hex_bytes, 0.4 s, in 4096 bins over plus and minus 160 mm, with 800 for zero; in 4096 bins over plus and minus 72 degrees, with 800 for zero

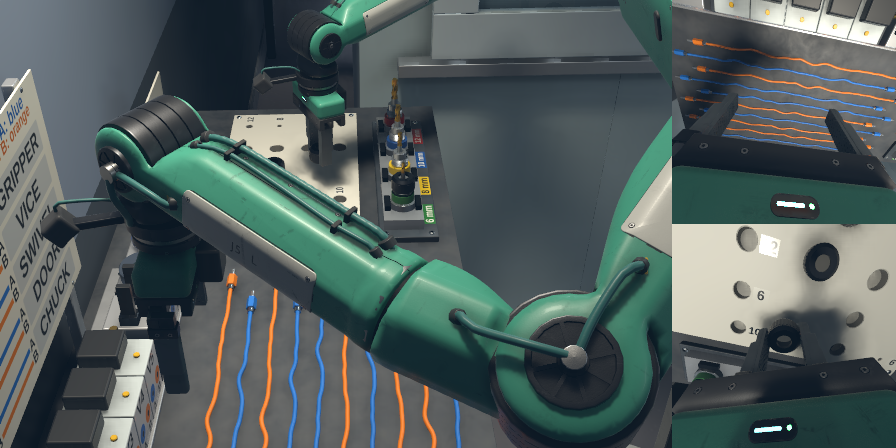R -45 743 1238, -1 100 0, -42 0 91, 37. L -157 559 595, 0 100 0, 1 0 100, 110. Base. Camera 1676, -1 59 81, 100 2 0

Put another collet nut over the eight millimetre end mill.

6406B76BB8097FE2F7C6C800800800800800800000800800800
